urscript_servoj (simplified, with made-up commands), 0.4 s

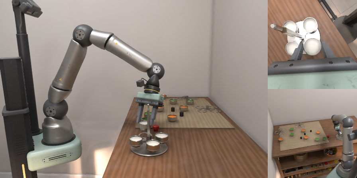R joints 32 21 -6 102 -22 69 -55, 351 -338 93, -38 -20 -90, -47 88 0, 52. Torso joints 388. Base. Camera -73 -1094 406, 44 88 -19, 89 -45 -3
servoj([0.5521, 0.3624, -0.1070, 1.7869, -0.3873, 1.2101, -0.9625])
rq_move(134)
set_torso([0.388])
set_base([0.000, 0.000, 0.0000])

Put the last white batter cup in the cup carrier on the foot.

servoj([0.5503, 0.4042, -0.1100, 1.8235, -0.3942, 1.1374, -0.9326])
rq_move(155)
set_base([0.000, 0.000, -0.0001])
